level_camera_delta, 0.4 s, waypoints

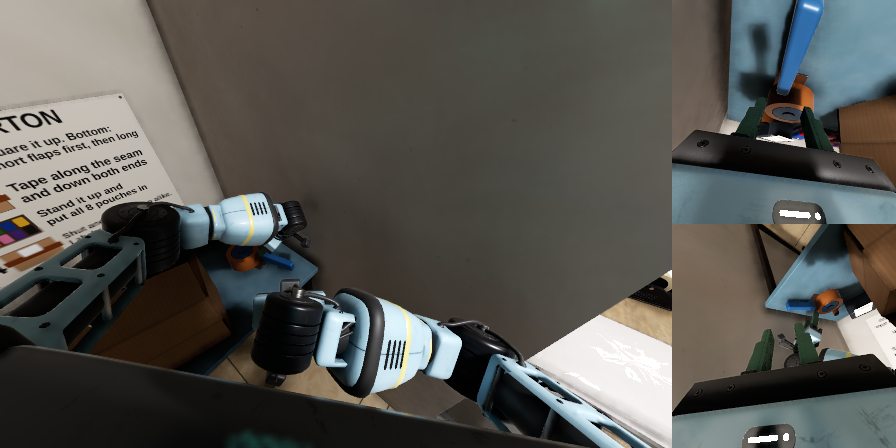R -92 420 247, -18 75 63, -98 -11 -14, 30. L -231 555 516, -54 81 23, -40 0 -92, 50. Base. Head 9 41. Camera 650, 0 66 75, 100 0 0

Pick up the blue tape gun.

R499500500 L489542507497500493500 B500500500 E501500
